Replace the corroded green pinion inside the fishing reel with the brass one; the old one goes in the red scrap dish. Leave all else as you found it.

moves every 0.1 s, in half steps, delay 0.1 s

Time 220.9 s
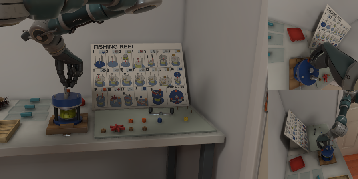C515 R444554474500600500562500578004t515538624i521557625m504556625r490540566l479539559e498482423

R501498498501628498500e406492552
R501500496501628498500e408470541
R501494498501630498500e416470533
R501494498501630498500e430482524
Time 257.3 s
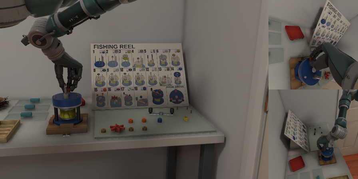C515 R444558473500600500538500593009t515534624i524557625m506559625r490541560l479541554e505475417

R499498497500422500500
R499496497500432500500t499504499i500496499m500498499r500501499
R498492499501442503500e534516464
R498490499501450503500t498505498r499501498l500500499e527516470
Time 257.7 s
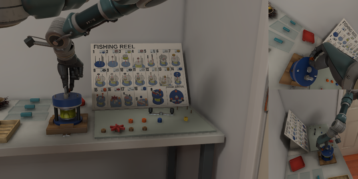C515 R444558473501600500488500599008t516535624i524558625m506558625r490542560l479541554e514479408

R499490497502454501500t499507498i499496499m500497499
R498492499500470500500l500501499
R498496499500488500500r500500499
Rt501505498i499497499
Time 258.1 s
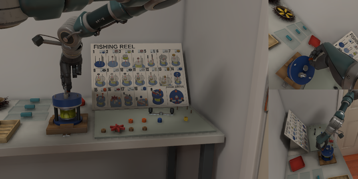C515 R444556473500600500463500593003t515538623i524555625m506557624r490542558l478541553e517479405

Rt501503499
R497502497500500500500l501500499
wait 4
R498504495
hold
hold
Rt501501500i500499500l500500501
Rt501497501i500503500m500501500r500499503l501499503
Rt500493502i501507501m500504501r500498507l500499503
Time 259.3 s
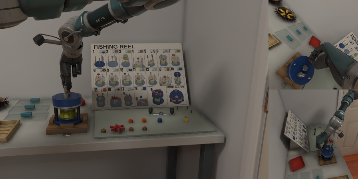C515 R444556474500600500462500593000t515541623i523554624m506557624r490542558l479541553e517479405

Rt500492502i501507501m500505501r500500505l501498506
Rt500491502i500505501r500500504l500499504
R500504496t501490502i500502500l500499503
Rt501489502r500500502
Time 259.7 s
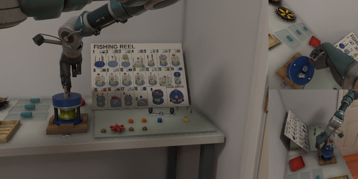C515 R444556474500600500462500593011t515535624i524561625m506561625r490541565l479539559e517479405

Rt501491502r500499501
Rt500499500
Rt500503500
R495496496t500504499
R494494498
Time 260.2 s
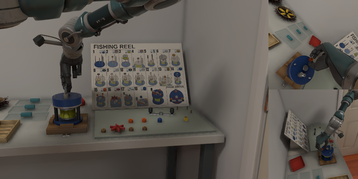C515 R444556473500600500462500593016t515530625i524561625m506562625r490540566l478539559e517479405

R494490500
R496488499
R497488497
hold
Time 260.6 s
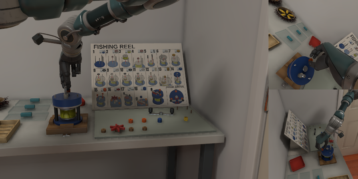C515 R444555473500600500462500593015t516532624i524561625m506562625r490540566l478539559e517479405

hold
hold
R496498499500540500500t499502500i500498500m500497500e493528512
R496498499500582500500t499504500i500495500m500495500e477538532
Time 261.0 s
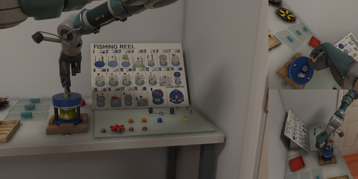C515 R444554473500600500464500593014t515532624i524561625m506561625r490540566l478539559e517480406

R498498499501608498500t500504500
R497498501501616498500t500504500m500497500
R497496501501620498500t501507498i499497499m500497499
R500498500501622498500t500499500i500499500m500499500e411498570
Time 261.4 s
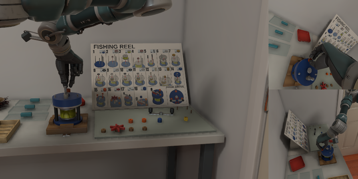C515 R443554474499600499537501593004t515537624i524556625m506556625r490540566l478539559e505484418

R502498501501622496500t500503499i500498499m500498499
R500498500501622496500t501513496i499494498m500494497r500501498l501501498e408502556
R500500496501622498500t503523490i498489495m499489494r500500497e410480546
R501498496501622498500t500494502i500503501m500503501r500500499l501500500e412454536
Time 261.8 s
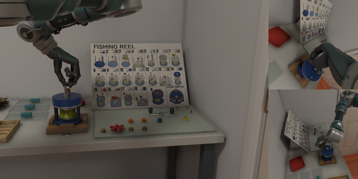C515 R444554474500600500594500534000t516544622i523553624m506552623r490541564l479539558e488483429

R503494497501622498500t499493503r500500502l500500502e422458527
R501494498501622498500m501504502r500500502e441486519
R499496497502620501500t500497501l500500501
R500500496502620501500r500500501
